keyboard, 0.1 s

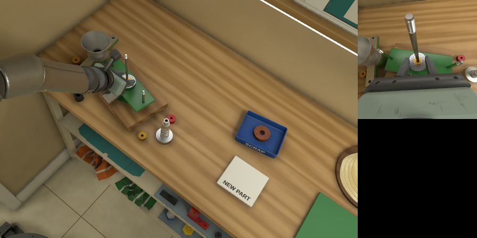R -83 940 669, 43 71 56, 79 0 -61, 40. Base. Camera 1052, 8 87 49, 100 -10 0

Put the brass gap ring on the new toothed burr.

> a5 r13 s5
